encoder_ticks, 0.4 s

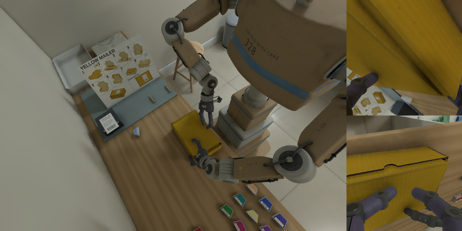R joints 78 11 -114 108 -40 -36 85, 335 2 119, 28 41 -87, -1 90 43, 20, tips 0 -19 146, 0 18 147. L joints 67 18 -112 55 -19 29 12, 459 62 68, 4 -71 -70, 62 57 -54, 72, tips 0 43 146, 0 -45 147. Torso joints 619. Base. Camera 588 302 950, -14 -46 -88, -87 49 -11
2938,2173,754,3274,1590,1638,3019,20,0,-19,146,0,18,147,2811,2248,772,2668,1830,2377,2186,72,0,43,146,0,-45,147,619,0,0,2048

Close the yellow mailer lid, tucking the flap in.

2905,2170,738,3237,1631,1633,2971,20,0,-18,146,0,18,146,2811,2247,769,2671,1829,2368,2184,54,0,43,146,0,-35,146,619,0,0,2048
